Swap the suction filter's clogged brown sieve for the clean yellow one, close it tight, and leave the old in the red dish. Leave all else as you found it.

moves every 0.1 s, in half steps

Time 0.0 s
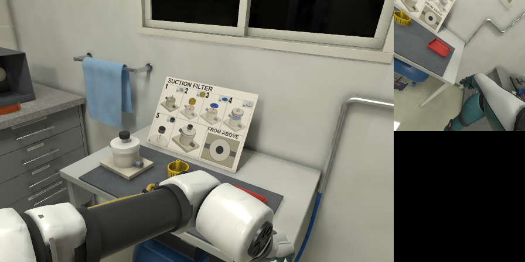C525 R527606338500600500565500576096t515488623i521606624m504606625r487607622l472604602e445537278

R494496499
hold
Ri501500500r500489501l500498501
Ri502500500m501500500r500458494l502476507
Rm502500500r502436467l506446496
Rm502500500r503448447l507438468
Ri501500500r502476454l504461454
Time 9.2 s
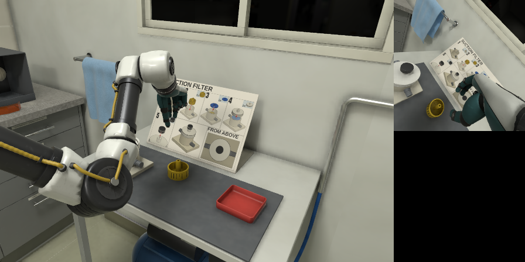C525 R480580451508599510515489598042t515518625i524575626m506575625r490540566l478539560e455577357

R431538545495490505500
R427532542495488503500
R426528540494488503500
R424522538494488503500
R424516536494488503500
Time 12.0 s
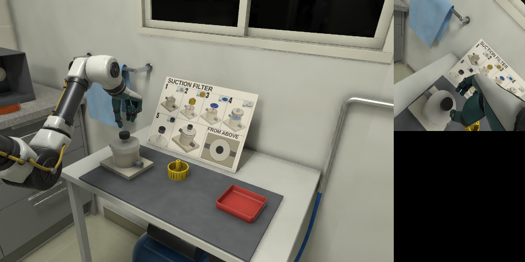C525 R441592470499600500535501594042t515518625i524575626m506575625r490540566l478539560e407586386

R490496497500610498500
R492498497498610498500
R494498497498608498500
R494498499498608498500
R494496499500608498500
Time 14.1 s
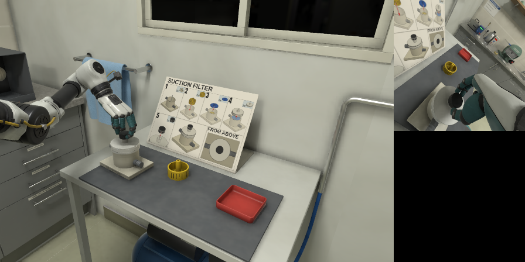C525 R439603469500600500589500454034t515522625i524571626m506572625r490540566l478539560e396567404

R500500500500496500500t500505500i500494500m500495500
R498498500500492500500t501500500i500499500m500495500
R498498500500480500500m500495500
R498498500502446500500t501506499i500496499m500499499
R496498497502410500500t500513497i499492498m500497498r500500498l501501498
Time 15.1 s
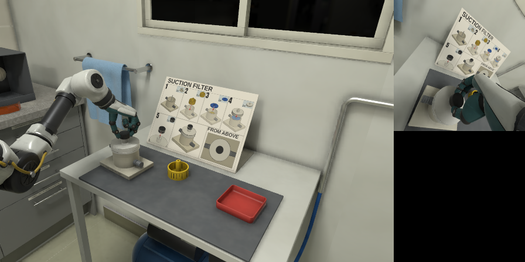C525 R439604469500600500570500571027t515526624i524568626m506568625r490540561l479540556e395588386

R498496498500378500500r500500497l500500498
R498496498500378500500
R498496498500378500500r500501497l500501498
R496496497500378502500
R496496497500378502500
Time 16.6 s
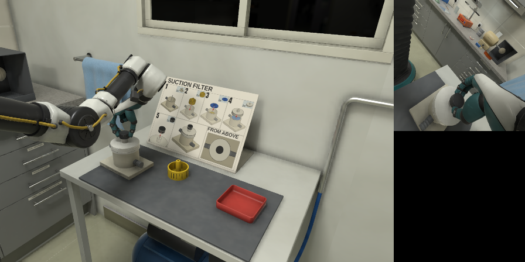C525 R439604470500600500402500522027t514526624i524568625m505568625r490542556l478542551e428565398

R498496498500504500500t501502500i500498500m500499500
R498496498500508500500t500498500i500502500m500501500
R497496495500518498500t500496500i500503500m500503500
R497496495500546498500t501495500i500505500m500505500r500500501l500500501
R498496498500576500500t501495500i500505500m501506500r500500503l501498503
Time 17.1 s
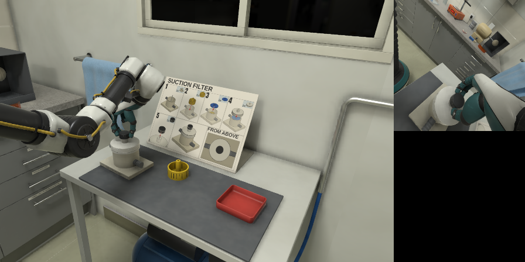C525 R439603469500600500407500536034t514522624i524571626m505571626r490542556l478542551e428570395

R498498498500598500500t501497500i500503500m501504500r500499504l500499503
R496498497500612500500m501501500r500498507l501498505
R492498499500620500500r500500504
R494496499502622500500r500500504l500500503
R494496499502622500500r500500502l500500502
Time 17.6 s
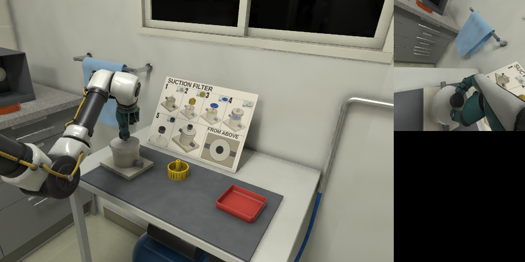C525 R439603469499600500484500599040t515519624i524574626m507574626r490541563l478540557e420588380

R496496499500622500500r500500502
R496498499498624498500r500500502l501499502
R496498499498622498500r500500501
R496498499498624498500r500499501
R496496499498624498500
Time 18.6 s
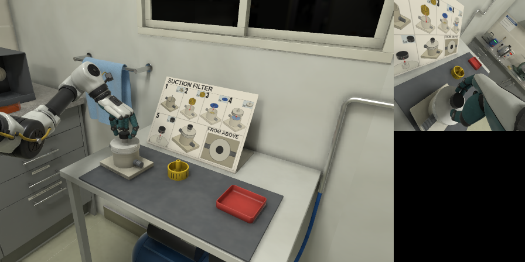C525 R439604470500600500595500469040t515519624i524574626m507574626r490540566l479539560e394574400

R498494498498560500500
R499494496
hold
hold
Rt500503500i500497500m500497500
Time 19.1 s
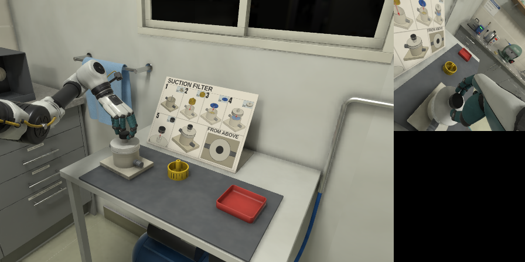C525 R439603469500600500588500453040t515519624i524574626m507574626r490540566l479539560e396567405

R498496500500498500500t500505500i500494500m500494500
R498496500500496500500i500494500
Rt500505500i500494500m500494500
R496498497500492500500t500499500i500494500m500494500
R496498497500480500500t500501499i500498499m500499499
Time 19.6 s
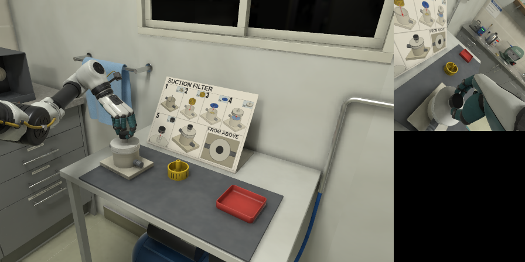C525 R439603470500600500590500456030t515523625i524568626m507568626r490540566l479539560e396568404

R496498497502444500500t501508498i499496498m500497498r500500499l500500499
R496498499502410500500t501516497i499494498m499495498r500500497l500500497
R496496497500388498500t501518496i499491498m499492497l501500497
R496496497500380498500r500500497
R498496498500378498500i499489498m500491497r500500497l501501497
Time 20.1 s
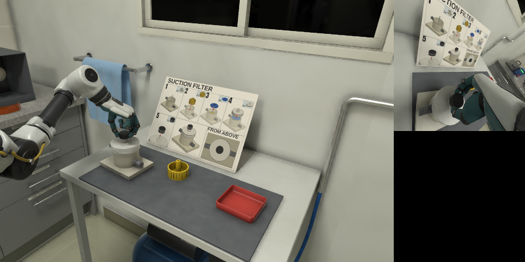C525 R439603469499600500593501536028t515525624i524568626m506567625r490540562l479539557e393583391

R498496498500378500500
R498496498500376500500r500500497
R498498498502378500500i498490497r500501497l500500498
R496498497502378500500
R496496497500378500500m500492497r500501497l500501498
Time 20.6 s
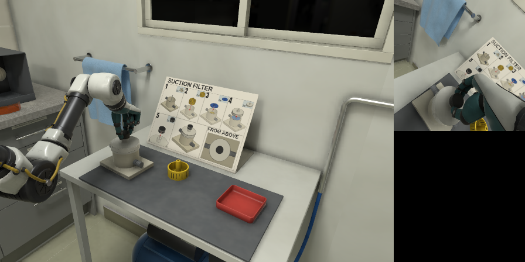C525 R439603470500600500516500599027t515525624i524568626m506567625r490541558l479540553e407591381

R496496497500376500500
R499498496500378502500
R499498496500378502500t500516496r500501499l500501499
R499496496498380502500
R499496496498390502500
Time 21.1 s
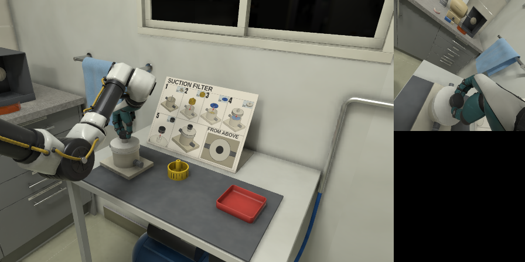C525 R439603470501600500423501564027t514525624i524567625m506567625r490542556l478542551e427580386

R499496496498400502500
R499496496500418502500
R499496496500450500500
R499496496500480500500
hold
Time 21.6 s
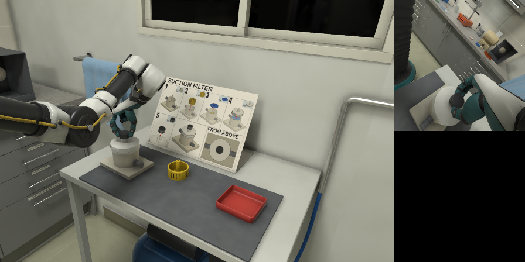C525 R439603470500600500402500522027t514525624i524567625m506567625r490542556l478542551e428565398

hold
R499496496500502500500t502515497i499491498m500492498r500501499
R499496496500504500500t501507499i500496499m500496499
R499496496500508500500t500499500i500501500m500501500r500499500
R499496496500518500500t500497500i500503500m500502500r500499500
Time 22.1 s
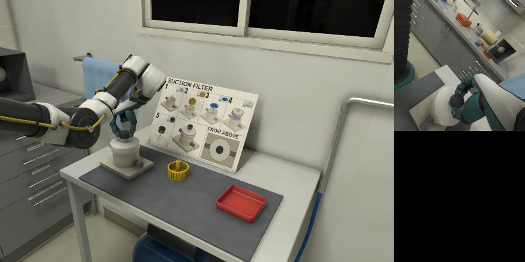C525 R439603470500600500403500525030t513524624i524569626m506569626r490542556l478542551e428566398

R498498498500548500500t500495500i500504500m500504500
R498498498500576498500t501495500i500506500m500506500r500500503l500499501
R496498497500598498500t501497500m500505499r500499504l501498505
R496496497500612500500r499501505l500499504
R494496499502620500500t501500500i499500500m500501500r500499506l500499503
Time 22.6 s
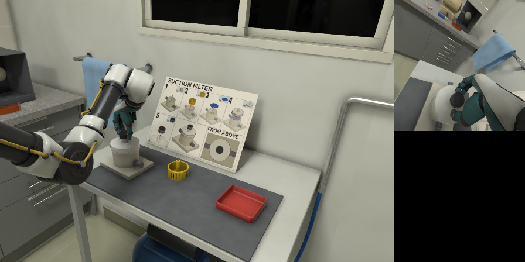C525 R440604469500600499445501583041t514519624i524575626m506575625r490542561l478540555e427581385

R494496499502622500500i500499500m500499500l500500502
R494496499500624500500
R496496499500624500500r500500502l500500502
R496498499500622498500r500500502l500500502
R496498499498622498500
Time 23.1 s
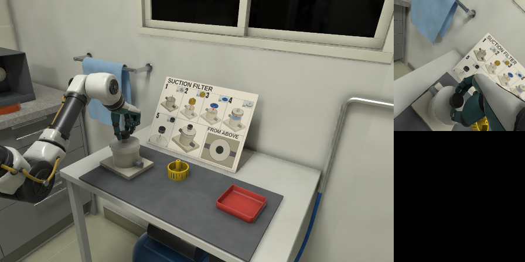C525 R439604469499600501545500589040t515519624i524574626m506574625r490540566l478540558e405591381

R496498499498622498500l500500502
R496496499498622498500l501500501
R496496501498622498500l501499501
R496496501498624498500
R496496501498620500500
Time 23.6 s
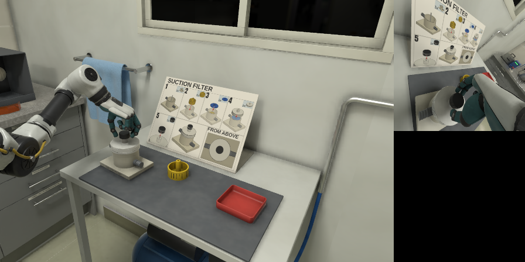C525 R439604470499600501599501516040t515519624i524574626m506574625r490540566l479539559e393582392

R496494499498614500500
R498494498498596500500
R498494498498558498500
R499494496498524500500
hold
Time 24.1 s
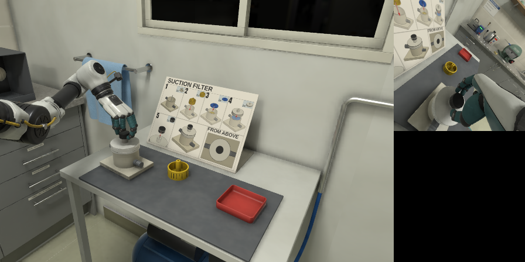C525 R439603470500600500588500453040t515519624i524574626m506574625r490540566l479539559e396567405

hold
R498496500500498500500t500502500i500497500m500498500
R498496500t500505500i500494500m500495500
R498496500500496500500
Rt500504500i500494500m500495500
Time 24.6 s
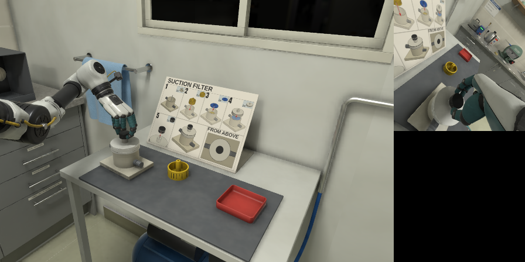C525 R439603470500600500589500454032t515523624i524569626m506570625r490540566l479539559e396567405

R496496497500490500500t500499500i500499499m500495500
R496496497500480500500
R496498497502446500500t501504499i499496499m500499499
R496498497502410500500t501511498i499493499m500497498r500500497l500501498
R494498497502388498500t501516496i499490498m500494497l500500497
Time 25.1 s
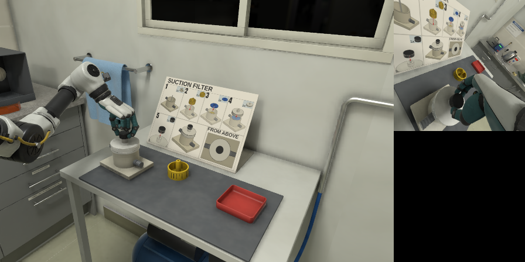C525 R439603470499600500600501497029t516524624i524568625m506568625r490540565l479539558e394576398

R496496497500382498500t500516497i499490498m500493498l501500497
R497496495500378498500m500492498r500500497l501500498
R499496496500378500500l501501498
R499496496500378500500i498489497m500492497r500500497l500500498
R498498498500378500500t500514496r499500497l500500498
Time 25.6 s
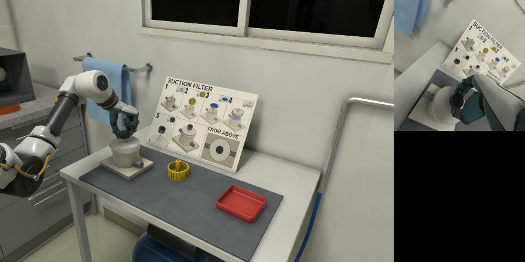C525 R439603469500600499554501584027t516525624i524568626m506568625r491540561l479539555e398589384

R498498498502378500500
R499496496500378500500r500501497l500501498
R499496496500378502500
R498498498500376502500
R499496496500376502500r499501498l500501499
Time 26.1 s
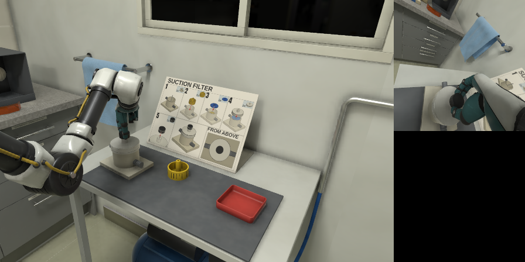C525 R439603470501600500455500589027t515525624i524567625m506567625r491541558l479540552e421586381

R499496496500380502500
R499496496498388502500
R501496496498400502500m500493498r500502499l500501499
R498496498500418502500
R499496496500450502500
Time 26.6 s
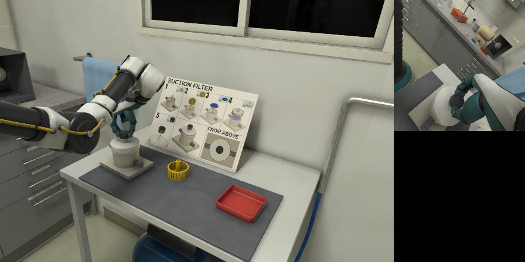C525 R439603470500600500404500526027t515525624i524567625m506567625r490543556l478542551e428568396

hold
hold
hold
Rt501510498i499494499m500495499
R498496498500504500500t500502500i500498500m500499500
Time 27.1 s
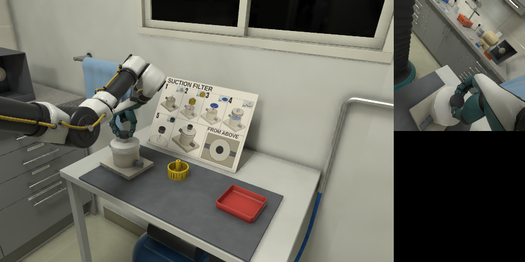C525 R439603470500600500402500522028t514525624i524567626m506568625r490543556l478542551e428566398

R498496498500508500500t500498500i500501500m500501500
R499496496500518500500t500496500i500503500m500503500
R499498496500546500500t500495500i500505500m500504500
R498498498500576500500t500497500
R496498497500598500500m500502500
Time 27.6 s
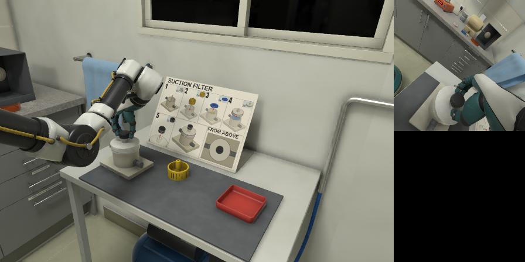C525 R440603469500600500418500557038t514520624i524573626m506573626r490543556l478542551e429574391

R496496497500612500500
R494496497500618500500t501500500i500501500m500501500r500499502l500499501
R494496499500622500500r500497504l501497503
R494496501500622500500r500498506l501498505
R494496499500624498500
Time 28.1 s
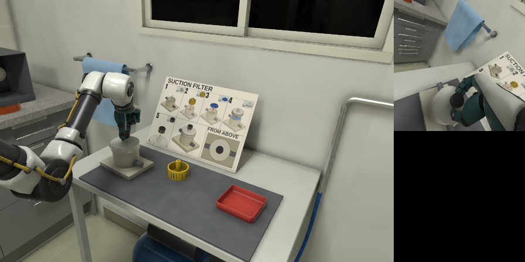C525 R439603469499600500494500600039t515520624i524574626m506574626r490541560l479540554e416589380

R496498499498624498500i499501500r500500504l500500502
R496498499498624498500r500500503l500500502
R496498499498622498500
R496496499498622498500r500500502l500500502
R496496501498622498500r500500502l500500502
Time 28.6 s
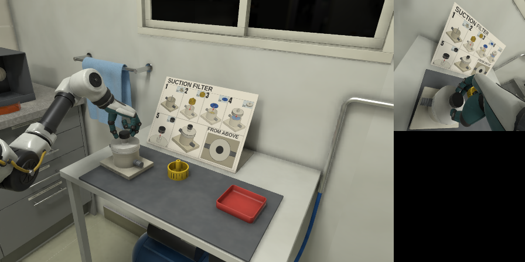C525 R439603469499600501589501546039t515520624i523575626m506574626r490541565l478540558e395587386

R496496501498624498500
R496496501498620498500
R496494499498614500500l501500501
R496494499498596500500
R498494498498558500500
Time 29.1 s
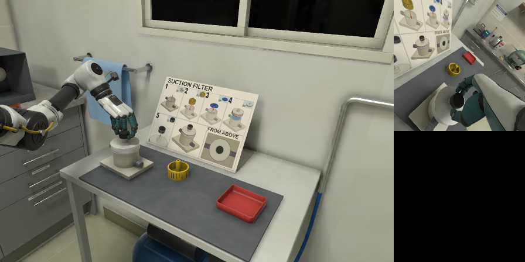C525 R439604470500600500590500457039t515520624i523575626m506574626r490541566l479539559e395570403

R499494496498524500500
hold
hold
R498496500500498500500t500502501i500496500m500497500
R498496500500496500500t500504501i500494500m500494500
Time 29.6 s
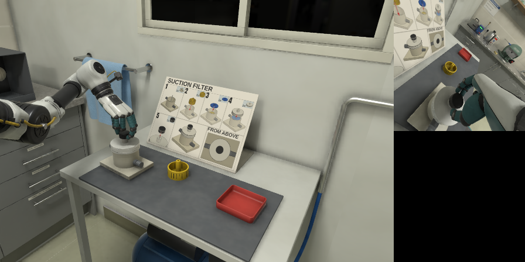C525 R439603470500600500588500453037t515521624i523573626m506572626r490541566l479539559e396567405

Rt500504500i500494499
R496496497500496500500t500506500i500493500m500494500
R496496497500492500500t500503500i500499500m500499500
R496496497500480500500t500507498i500496499m500497498
R496498499502446500500t501514496i499493498m500494497r500500497l500500497
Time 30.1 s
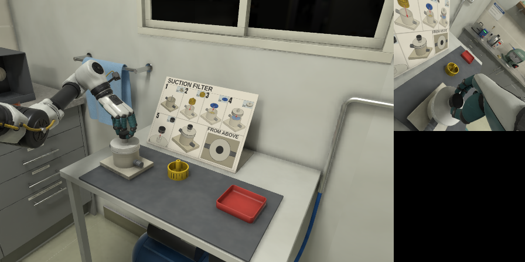C525 R439603469499600500593500463030t515524625i524569626m506569625r490541566l479539559e396569403

R496498499502410500500t501518495i499490498m500491497
R496496497502386500500i499490497r500500497
R496496497500380498500m500491497r500500497l501500498
R496496497500378498500l501501498
R496496497500380500500r500500497l501501498
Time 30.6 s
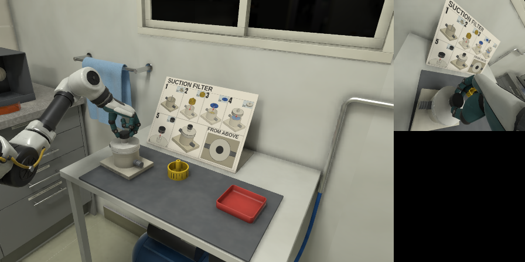C525 R439603469500600500584500555028t515526624i524569625m506568625r490541561l479540555e393586388

R496496497500378500500r500500497l500500498
R496496497502378500500
R496496497502376502500r500501497l500500498
R497496495500378502500
R497496495500376502500
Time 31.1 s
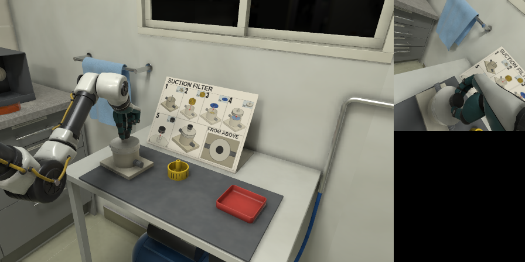C525 R439603470501600500495500600028t515526624i524569625m506568625r490541557l479540552e412590380

R497496495498378502500r499501498l500501499
R497496495498378502500
R499496496498378502500
R499494496499386504500
R499494496499398504500
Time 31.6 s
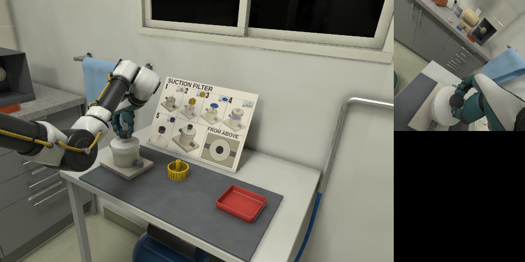C525 R439603470500600500413500550028t515526624i524569625m506568625r490542556l478541551e428576390

R499494496500418502500
R499494496498452500500
R499494496498482500500
hold
hold
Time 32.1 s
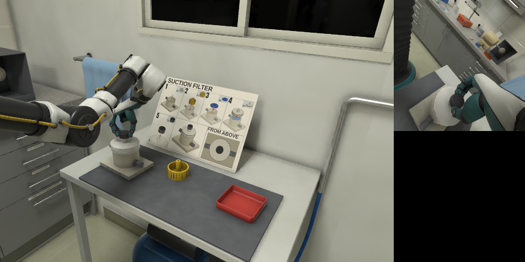C525 R439603470499600500402500522028t515526624i524569625m506568625r490542556l478541551e428565398

Rt502514497i499492499m500493498r500501500
R499496496500504498500t501506499i499497499m500497499
R499496496500508498500t500499500i500501500m500501500r500499500
R499496494500518500500t500497500i500503500m500503500r500499500
R499496496500548500500t500495500i500504500m500504500
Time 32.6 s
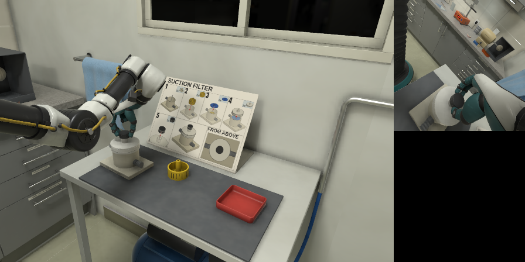C525 R439603470500600500405500530033t514523624i524571625m506571625r490542556l478541551e428567397

R499496496500580500500
R496496497500604500500
R494496497500614500500m500501500r500499504l500499502
R494498499500620500500t501499500m500501500l500498506
R494498499500622500500
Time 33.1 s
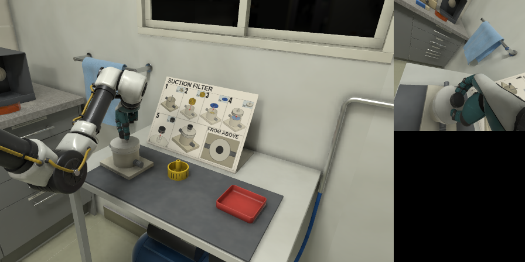C525 R439603469500600499466500594039t515520624i524574625m506574625r490541560l478540555e424585382

R494496499500622500500r500500502
R496496499500624498500i500501500r500500502
R496498499500622498500l501500502
R496498499498624498500r500500502
R496498499498622498500r500500502
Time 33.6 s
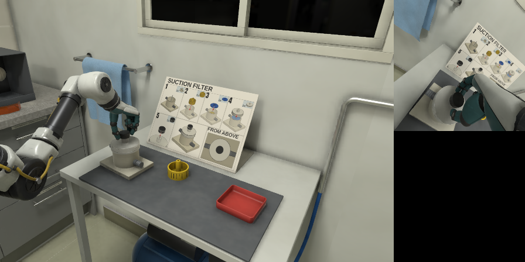C525 R439603469498600500564501577040t515520624i524574625m506574625r490540563l479539559e400590382

R496496501498622498500r500500502l500500501
R496496501498622498500r500500502
R496496501496622497500r500500502
R498496500496620497500r500500502
R498494500498612500500
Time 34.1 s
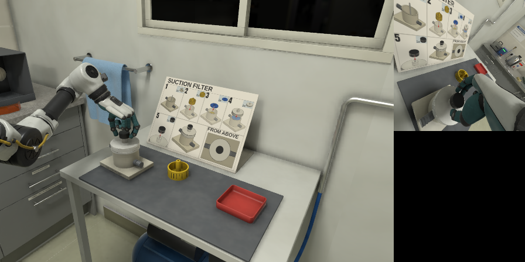C525 R439604470500600500599501485040t515520624i524575625m506574625r490540566l478539559e393578397

R498494498498594500500
R498494498498556498500
hold
hold
R496494497
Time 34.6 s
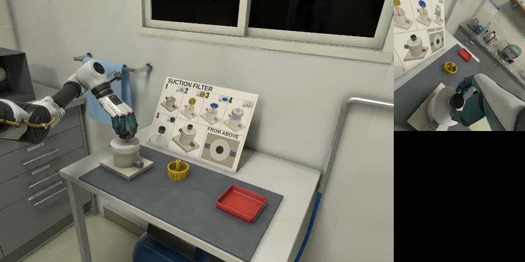C525 R439603470500600500588499453040t515520624i524575625m506574625r490540566l478539559e396567405

Rt500503500i500497500m500496500
Rt500505500i500495500m500495500
R498496498500498500500m500495500
Rt500504500i500495500m500495500
R498496498502496500500t500499500i500495500m500495500
